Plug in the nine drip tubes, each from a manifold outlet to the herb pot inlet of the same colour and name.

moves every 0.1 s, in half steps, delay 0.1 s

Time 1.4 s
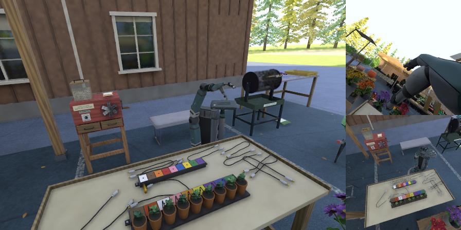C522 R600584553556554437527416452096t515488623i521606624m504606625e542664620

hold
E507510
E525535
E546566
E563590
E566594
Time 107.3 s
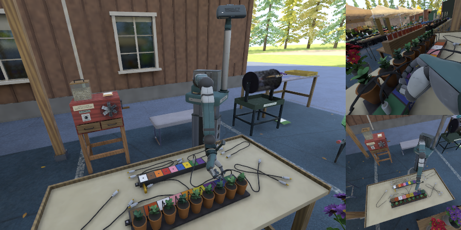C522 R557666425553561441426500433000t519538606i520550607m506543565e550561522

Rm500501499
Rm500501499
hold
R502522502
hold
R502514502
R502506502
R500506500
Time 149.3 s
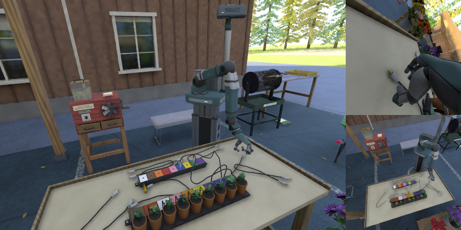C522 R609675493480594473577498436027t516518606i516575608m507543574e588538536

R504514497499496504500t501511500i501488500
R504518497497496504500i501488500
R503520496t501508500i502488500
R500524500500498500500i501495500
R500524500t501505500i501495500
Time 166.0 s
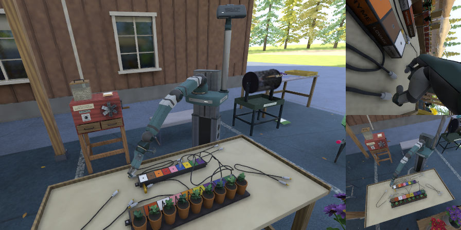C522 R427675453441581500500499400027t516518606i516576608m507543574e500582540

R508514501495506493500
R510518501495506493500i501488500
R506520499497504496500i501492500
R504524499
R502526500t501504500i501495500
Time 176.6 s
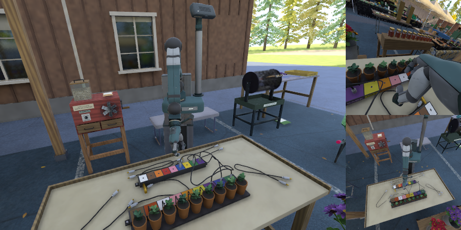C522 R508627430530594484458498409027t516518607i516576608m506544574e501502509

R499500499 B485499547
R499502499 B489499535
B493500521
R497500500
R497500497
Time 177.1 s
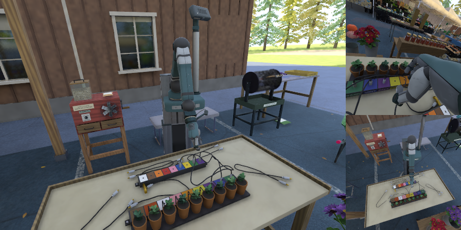C522 R530627441532594489473498404027t516518607i516576608m506544574e512502516

hold
hold
hold
E497500
E479500
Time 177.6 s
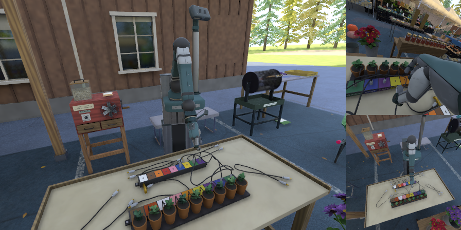C522 R530626440532594489473498404027t516518607i516576608m506544574e511502516

E449500
E415500
E391500
E384500
E398500
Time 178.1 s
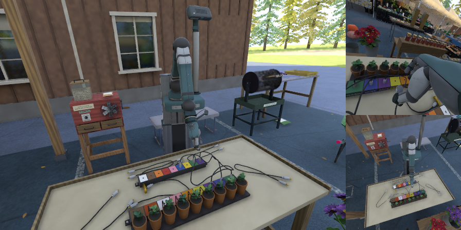C522 R530627440532594489473498404027t516518607i516576608m506544574e511502516

E429500
hold
hold
hold
hold
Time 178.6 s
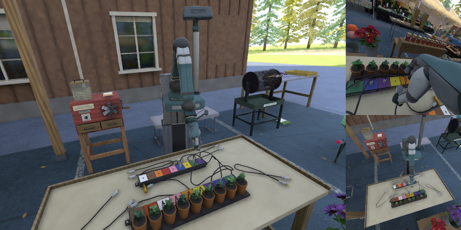C522 R530627440532594489473498404027t516518607i516576608m506544574e511502516

hold
hold
R483506503499498504500
R464516505498498510500
R435530510497496516500
R410540511494494521500
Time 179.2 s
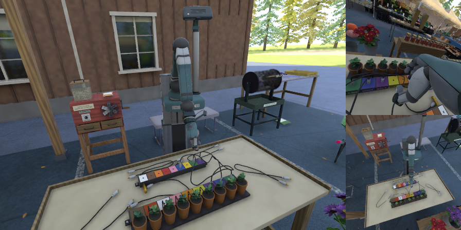C522 R526628441529595489474497404027t516518607i516576608m506544574e510502516

R393546514495492527500
R385550514496492530500
R383552516496494530500
R381552516498494532500
R381552516500494533500
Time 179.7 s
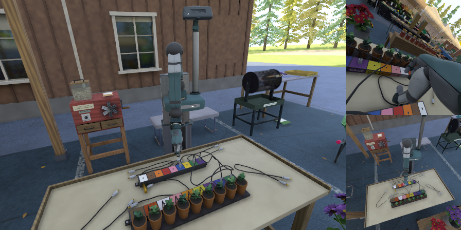C522 R500640444507599486481488403027t516518607i516576608m506544574e500509508

R381552516500494533500
R383552516502494533500
R381552516504494533500
R381552516506494532500
R381552516506494532500
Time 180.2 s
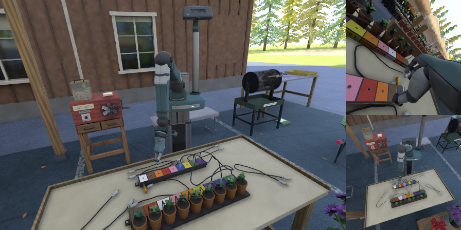C522 R469654448480597487492485402027t516518607i516576608m506544574e484520501

R383552516508494532500
R385552516508494532500
R393554516509494528500
R408554515510494524500
R435546510507496518500
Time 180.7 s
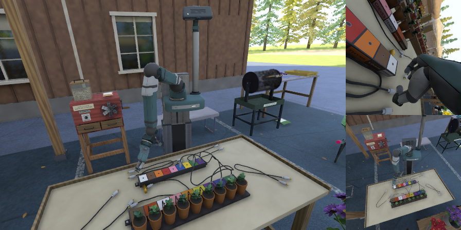C522 R439668452455589492501491400027t516518607i516576608m506544574e467535499

R462532505504498511500
R483516503
hold
hold
hold
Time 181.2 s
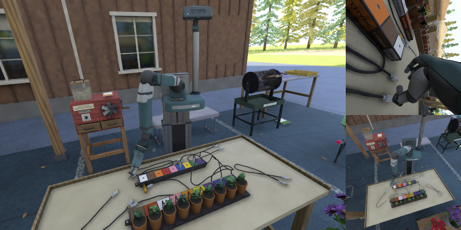C522 R429675453447585494503495400027t516518607i516576608m506544574e461543499

hold
hold
R502500498
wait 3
R498508500504498501500t501512500i501488500
R494514497506496501500
R494520497506496501500i501488499
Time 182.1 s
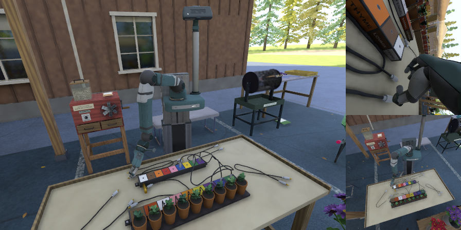C522 R429675453447585494504496400024t516520607i517574608m506544574e461543499

R496522497504498501500
R498524500i501495500
R500524500t501504499i501495500
R500518500t500506499
R502510500t500499499i500497499
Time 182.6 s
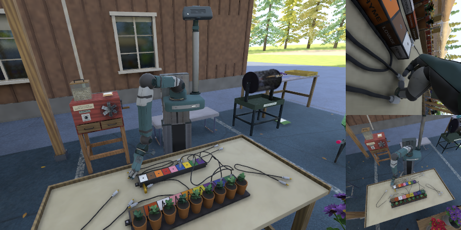C522 R428681452447584496505499400006t517531607i518561608m506544574e460548498

R500504500t500500498i500495498m500500497
Rt501501498i501494497
R497504495t501503498m500500497
R494502491t501505499i501495498m500500497
R491502486i501494498m500500497
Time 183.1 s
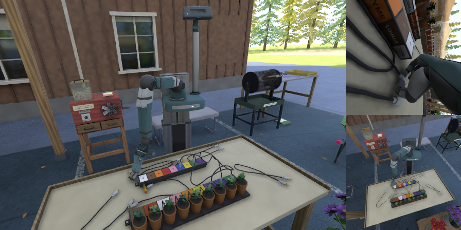C522 R428682452447584496505499400003t518533605i519558607m506544571e460550497

R489504486m500500497
R492504490m500500497
hold
Rm500500497
hold
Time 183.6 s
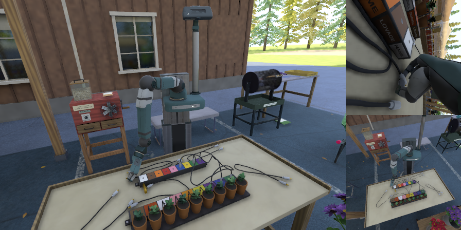C522 R426683450447584496505499400003t518533606i519558608m506544567e460551497

Rm500500497
Rt501508496i502490495m500501499
Rt502515491i503484489
Rt502520488i504480486
R502504500m500500499
R502498500t502521487i504479485
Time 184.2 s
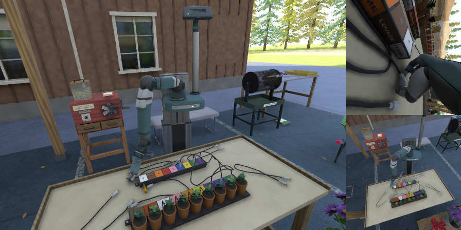C522 R426683449447584496505498400003t518534606i519557608m506545564e460551497

R500490500
R500476502502498502500t503520488i505479486
R504456503501496506500t502516491i504483489m500501499
R509436504498490512500t501511494i502487492m500501498
R519420508496484520500t500508496i502489494
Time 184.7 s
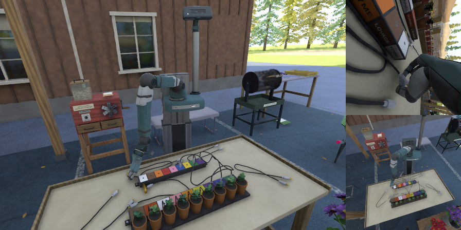C522 R427678450445584495507499400002t518534606i518557608m506545563e461546498

R530408512494478529500t501510496i502488493
R540398514492470539500t502512494i501486491m500500501
R546394517490468549500t503514492i504484489
R548392517489466555500t502517491i504483488
R550392518489468557500t502519489i504481486
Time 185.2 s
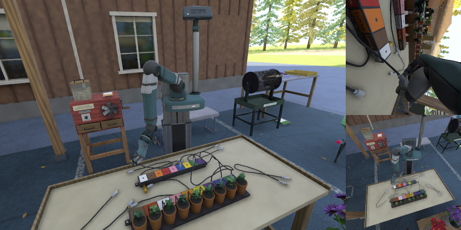C522 R435653452427564477529498404002t518534606i518556608m506546562e468529502

R550390518489470559500t503520487i505479484
R546388517489474555500t503520488
R540382514490480549500
R533376510490486539500
R525368509492490529500
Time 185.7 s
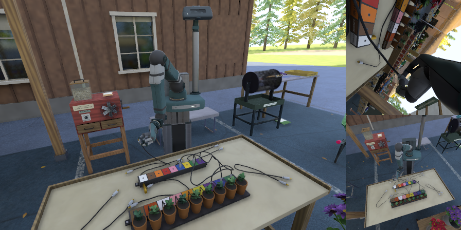C522 R446622455414522453550510414002t518534606i519556608m506546562e478515507

R516360501494494519500
R504354491498496510500
R500352488499498504500
R503352494
R507356505
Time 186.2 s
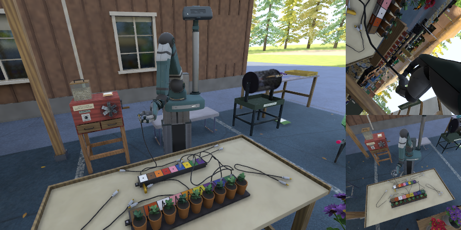C522 R450585454415507448553515416002t518534606i519556608m506546562e491491536

R510366512
R510378512
R504392503500500500500
R499402494
R496412491
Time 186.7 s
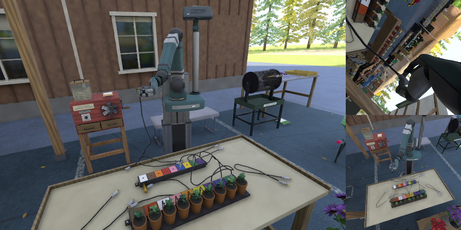C522 R452552456416507447553514417002t518534606i519556608m506546562e505484571

R496420491
R496424491
R496432491
R496442491
R497454493
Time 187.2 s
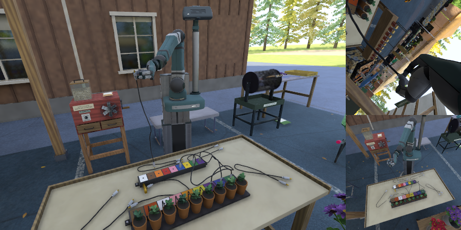C522 R451531454415507447553515417002t518534606i519556608m506546562e509485581

R499468496
R498482498
hold
R500498500
R500500500
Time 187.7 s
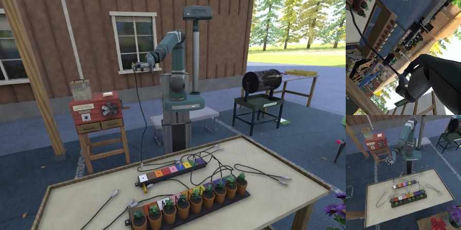C522 R451523453415507447553515417002t518534606i519556608m506546562e510485583

hold
hold
hold
hold
hold
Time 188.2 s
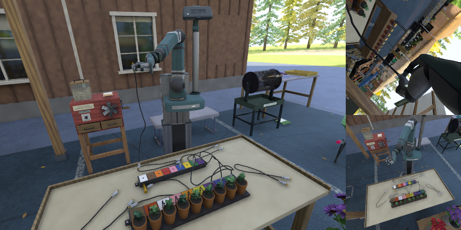C522 R451523453415507447553515417002t518534606i519556608m506546562e510485583

hold
Rt502519489i505479483
hold
hold
hold
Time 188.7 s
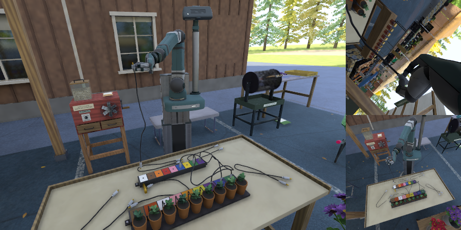C522 R451523453415507447553515417002t518534606i519556608m506546562e510485583

hold
hold
hold
hold
hold
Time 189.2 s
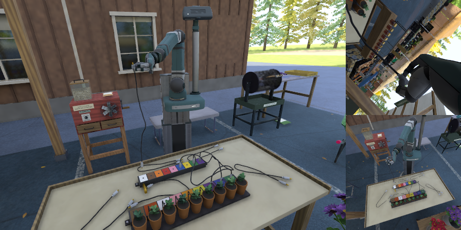C522 R451523453415507447553515417002t518534606i519556608m506546562e510485583

hold
hold
hold
hold
hold
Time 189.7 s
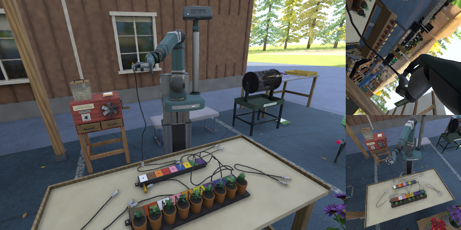C522 R451523453415507447553515417002t518534606i519556608m506546562e510485583

hold
hold
hold
hold
R505494497500498500500
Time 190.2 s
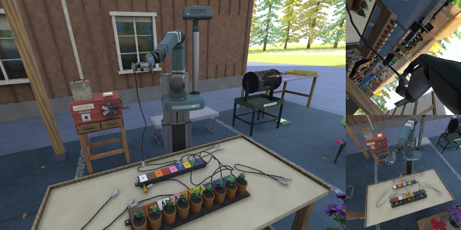C522 R451523453415507447553515417002t518534606i519556608m506546562e510485583

R509486494
R514480489500496500500
R520476483500494500500
R529472479500492500500
R535470478500490500500t501519490i505479482
